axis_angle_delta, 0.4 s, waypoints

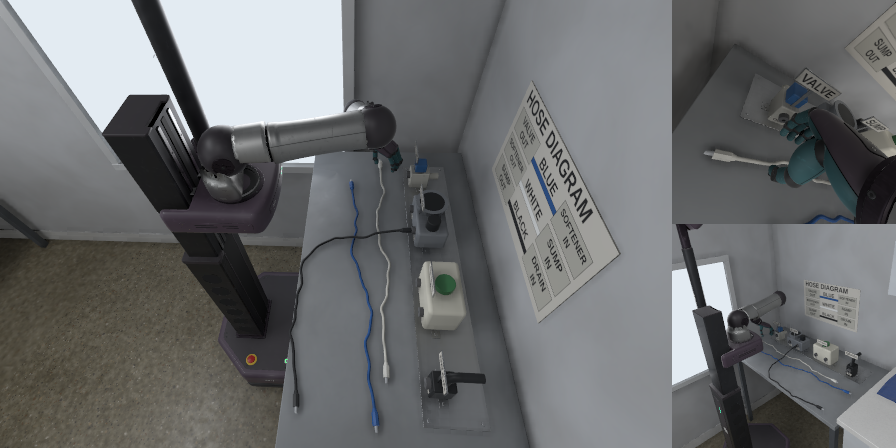R 471 353 88, 0 0 -100, 96 -27 0, 50, tips 15 14 124, 21 79 125, 4 80 125, -13 80 122, -27 82 109. Base. Camera 364 -591 975, -6 60 -80, 100 5 -4

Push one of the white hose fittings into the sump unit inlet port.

position: -1.1 6.5 -3.5; rotation: 0.02 0.00 1.00 14.4; gripper: 5.1; thumb: 0.0 0.0 0.0; index: 0.0 0.1 0.0; middle: 0.0 -0.1 0.0; ring: 0.0 0.0 0.0; little: 0.0 0.0 0.0
base: 0.0 0.0 0.0
